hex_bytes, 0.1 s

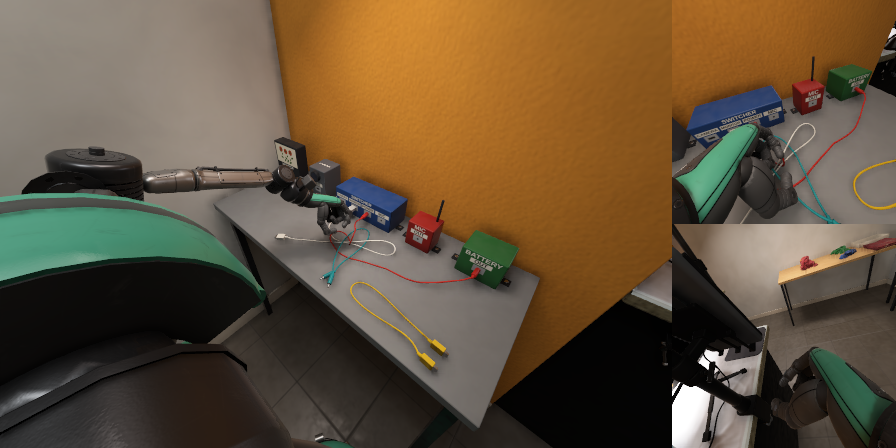R 696 314 67, 62 63 47, 50 15 -86, 10, tips 15 29 124, 15 65 125, 7 44 74, -10 40 66, -21 39 60. L -4 464 527, 31 87 -37, -74 -2 -67, 11, tips 17 -29 107, 18 -65 108, 7 -44 74, -9 -40 66, -21 -39 59. Base. Head 43 38. Camera 553, -2 64 77, 100 3 0

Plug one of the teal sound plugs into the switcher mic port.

800800800800800800E488008008008008008008008008008008008008008008008168338107927FC8C2E2B800800800800800800800800800800800800800800800800800800800800
